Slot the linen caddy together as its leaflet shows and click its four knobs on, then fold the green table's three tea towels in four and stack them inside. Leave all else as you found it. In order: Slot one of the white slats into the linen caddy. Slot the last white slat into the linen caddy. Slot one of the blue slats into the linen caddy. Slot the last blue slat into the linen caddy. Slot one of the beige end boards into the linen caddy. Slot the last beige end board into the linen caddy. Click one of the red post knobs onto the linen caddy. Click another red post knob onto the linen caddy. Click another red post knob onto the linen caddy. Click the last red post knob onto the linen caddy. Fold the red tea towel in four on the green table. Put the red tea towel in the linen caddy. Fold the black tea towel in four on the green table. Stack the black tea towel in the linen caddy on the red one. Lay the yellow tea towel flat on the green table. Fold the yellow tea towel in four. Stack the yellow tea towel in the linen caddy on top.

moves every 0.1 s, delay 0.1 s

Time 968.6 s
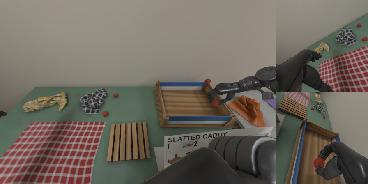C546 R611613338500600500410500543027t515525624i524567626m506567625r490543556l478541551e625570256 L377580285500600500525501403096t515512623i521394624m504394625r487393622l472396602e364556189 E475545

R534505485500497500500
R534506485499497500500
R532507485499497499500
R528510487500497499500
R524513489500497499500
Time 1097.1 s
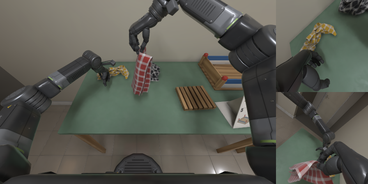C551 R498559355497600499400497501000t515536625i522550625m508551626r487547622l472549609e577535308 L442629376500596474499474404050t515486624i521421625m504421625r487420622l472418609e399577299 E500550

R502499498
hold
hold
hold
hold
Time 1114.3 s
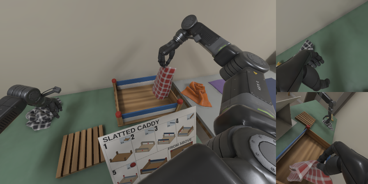C546 R538581382500600500403500477000t515537625i522550626m509551626r487547622l472549609e590551323 L378631333512596476544474414050t515486624i521421625m504421625r487420621l472418609e377579244 E472545

hold
hold
hold
hold
hold
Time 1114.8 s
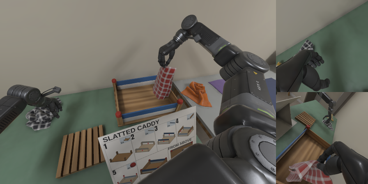C546 R538581382500600500403500477000t515537625i522550626m509551626r487547622l472549609e590551323 L378631333512596476544474414050t515486624i521421625m504421625r487420622l472418609e377579244 E472545

hold
hold
hold
hold
hold
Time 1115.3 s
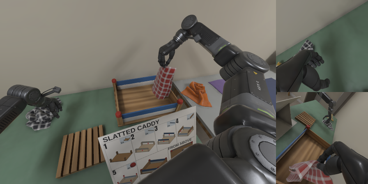C546 R538581382500600500403500477000t515537625i522550626m509551626r487547622l472549609e590551323 L378631333512596476544474414050t515486624i521421625m504421625r487420622l472418609e377579244 E472545

hold
hold
hold
hold
hold
hold
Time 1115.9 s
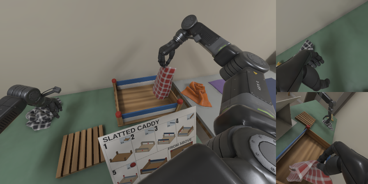C546 R538581382500600500403500477000t515537625i522550626m509551626r487547622l472549609e590551323 L378631333512596476544474414050t515486624i521421625m504421625r487420622l472418609e377579244 E472545

hold
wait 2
Re501491498
Re501486498
Re500486499
Re500487498
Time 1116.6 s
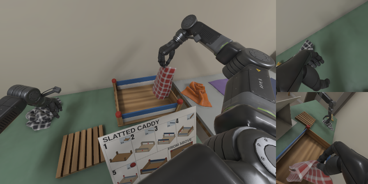C546 R538581382500600500403500477000t515537625i522550626m509551626r487547622l472549609e591548323 L379631333512596476544474414050t515486624i521421625m504421625r487420622l472418609e377579244 E472545

Re500487498
R499498498e500486497
Re499486498
Re498488499
Re497486499
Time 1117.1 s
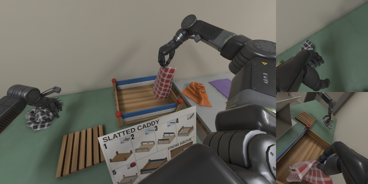C546 R538581382500600500403500478000t515537625i522550625m509551626r487547622l472549609e591541322 L378631333512596476544474414050t515486624i521421625m504421625r487420622l472418609e377579244 E472545

Re497485498
Re497485497
Re496486498
hold
hold
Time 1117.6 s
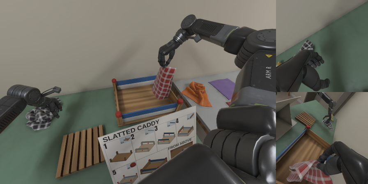C546 R538581382500600500403500478000t515537625i522550625m509551626r487547622l472549609e590534321 L378631333512596476544474414050t515486624i521421625m504421625r487420622l472418609e377579244 E472545

hold
hold
R503499499500502500500
R506499500500503500500
R509501501501506500500
R510503502501508500500e509508496
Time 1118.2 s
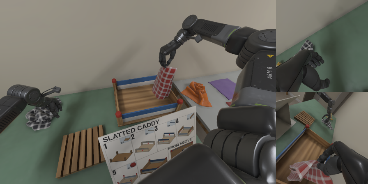C546 R539581383500600500402500481000t515537625i522550625m509551626r487547622l472549609e590533320 L379631333512596476544474414050t515486624i521421625m504421625r487420621l472418609e377579244 E472545

R511506502500509500500e511512494
R511509502500510500500e511513495
R509512501500508500500e510513495
R506514500500506500500e507513498
R501515499500503499500e504511498
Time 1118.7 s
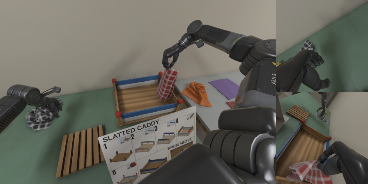C546 R545587385500600500400500496000t515537625i522550625m509551626r487547622l472549609e596539317 L378631333512596476544474414050t515486624i521421625m504421625r487420622l472418609e377579244 E472545

R497515498501501498500e501506500
R492512496501500498500
R487508495500500497500
R485507495500500497500
R484508495500500497500
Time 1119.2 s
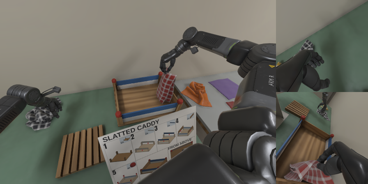C546 R542594384504600500400504498000t515537625i522550625m509551626r487547622l472549609e596542318 L378631333512596476544474414050t515486624i521421625m504421625r487420622l472418609e377579244 E472545

R485509495500500497500
R485508495501499497500
R485508495501499498500
R485509495500499498500
R485509495500499497500
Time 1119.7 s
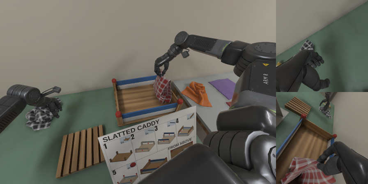C546 R534599382508600501400508497000t515537625i522550625m509551626r487547622l472549609e594542320 L378631333512596476544474414050t515486624i521421625m504421625r487420622l472418609e377579244 E472545

R484508495501499497500
R485508495501499498500
R485508495500499498500
R485508495500499497500
R485509495500499497500
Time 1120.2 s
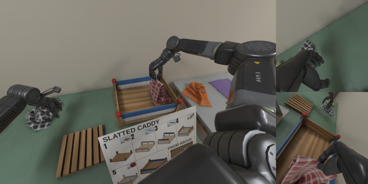C546 R526604380513599501401513495000t515537625i522550625m509551626r487547622l472549609e590542323 L379631333512596476544474414050t515486624i521421625m504421625r487420622l472418609e377579244 E472545

R486509495500499497500
R486509495501499498500
R485509495501498498500
R486509495501498497500
R486509495500499497500
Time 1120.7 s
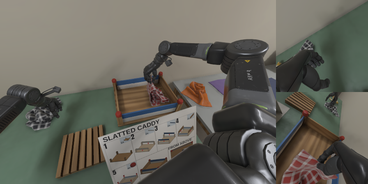C546 R519610379518598502402518492000t515537625i522550626m509551626r487547622l472549609e585542326 L379631333512596476544474414050t515486624i521421625m504421625r487420621l472418609e377579244 E472545

R486510495500499498500
R486510496501498498500
R486510495501498497500
R486510495501499497500
R487510495500499497500
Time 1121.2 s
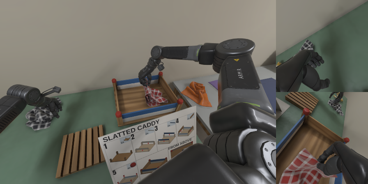C546 R512616377523597503403523490000t515537625i522550626m509551626r487547622l472549609e578542329 L379631333512596476544474414050t515486624i521421625m504421625r487420622l472418609e377579244 E472545

R487510495500498498500
R487510496501498498500
R488509496501499498500
R490508496500499498500
R492507496500499498500
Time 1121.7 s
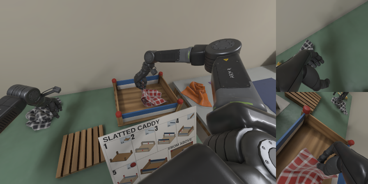C546 R506622375527596504405527488000t515537625i522550626m509551626r487547622l472549609e572543332 L379631333512596476544474414050t515486624i521421625m504421625r487420621l472418609e377579244 E472545

R494504498
R497501498
hold
R500499499
R500499499
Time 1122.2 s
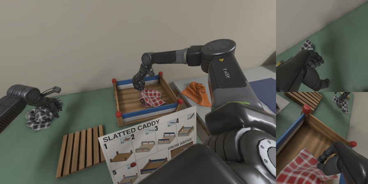C546 R504623375528596504405529487000t515537625i522550626m509551626r487547622l472549609e569544333 L379631333512596476544474414050t515486624i521421625m504421625r487420621l472418609e377579244 E472545

hold
hold
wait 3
R498501498500500499500
R496503498500499499500
R493506498e490501503
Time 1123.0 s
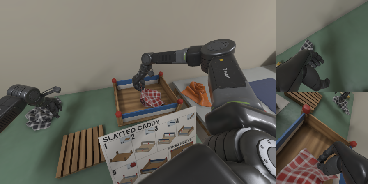C546 R503624375529596504405529487000t515537625i522550626m509551626r487547622l472549609e569544333 L379631333512596476544474414050t515486624i521421625m504421625r487420621l472418609e377579244 E472545

R491508497501499499500e489501503
R490510496501499499500e487502504
R490511496500499499500
R489511497500498500500
R488512496500498499500
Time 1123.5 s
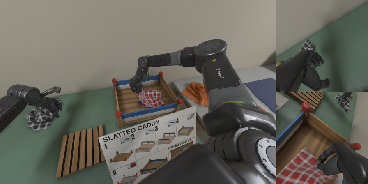C546 R499629374530595505406531485000t515537625i522550626m509551626r487547622l472549609e563545335 L379631333512596476544474414050t515486624i521421625m504421625r487420621l472418609e377579244 E472545

R488511496
R489511496501499499500
R489512496
R489512496501499499500
R489512496
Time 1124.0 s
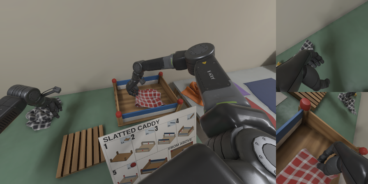C546 R493636373532595506407532483000t515537625i522550626m509551626r487547622l472549609e557549337 L379631333512596476544474414050t515486624i521421625m504421625r487420622l472418609e377579244 E472545

R489511497500499500500
R489511496500499500500
R490512496
R490511496501499499500
R492509497e487506501
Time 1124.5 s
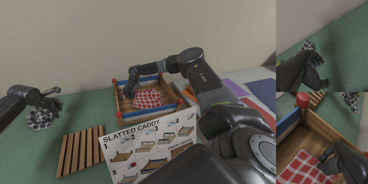C546 R487643371532594507407533482000t515537625i522550626m509551626r487547622l472549609e551554338 L379631333512596476544474414050t515486624i521421625m504421625r487420622l472418609e377579244 E472545

R493507497500499500500e487503501
R496505498e490503501
R498502499e495502500
Re498501500
hold
